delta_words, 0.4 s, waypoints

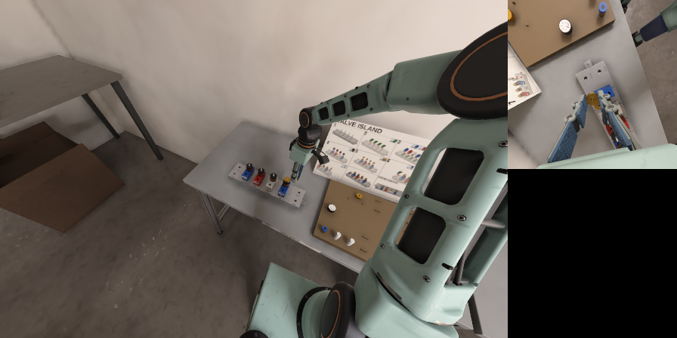R 180 566 437, 1 100 0, -63 0 -78, 25. Base. Head 24 50. Camera 694, 0 77 64, 100 0 0

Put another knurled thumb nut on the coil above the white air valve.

R left 79 down 2 away 40 ccw 9 close 9 B500500500
